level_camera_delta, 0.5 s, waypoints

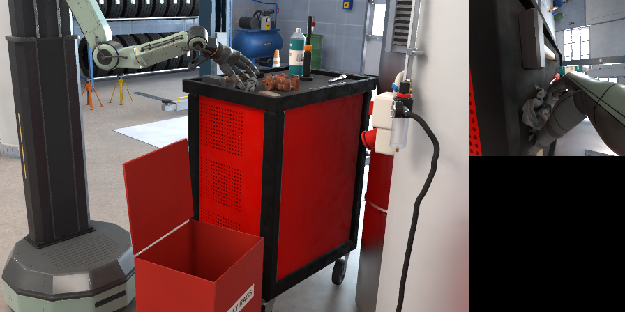R 50 335 1977, 69 71 -14, 27 -7 96, 115, tips 19 -13 148, 27 125 149, 5 126 150, -16 126 145. Camera 1322, 1 31 95, 100 -2 0

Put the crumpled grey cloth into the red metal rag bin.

R500516500500500500500t500500500i500499501m500499500r500499500
